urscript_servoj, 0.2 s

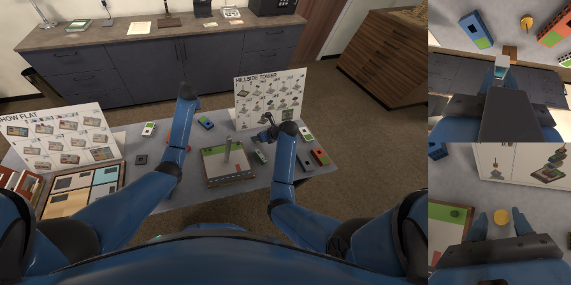R joints 12 14 101 22 -90 141, 601 -237 59, 46 29 -84, 53 -84 0, 54. L joints -12 35 84 -11 -91 -160, 713 123 144, 49 9 -87, -19 98 0, 25. Torso joints 587. Base. Head 0 56. Camera 101 0 740, 56 0 -83, 0 -100 0
servoj([0.2054, 0.2452, 1.7542, 0.3904, -1.5657, 2.4579]) # right
rq_move(109) # right
servoj([-0.2124, 0.6186, 1.4575, -0.1920, -1.5882, -2.7907]) # left
rq_move(187) # left
set_torso([0.587])
set_base([0.000, 0.000, 0.0000])
set_head([-0.0005, 0.9769])

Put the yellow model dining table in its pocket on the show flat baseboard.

servoj([0.2073, 0.2327, 1.7128, 0.3917, -1.5142, 2.4349]) # right
servoj([-0.2123, 0.6184, 1.4588, -0.1917, -1.5889, -2.7911]) # left
rq_move(255) # left
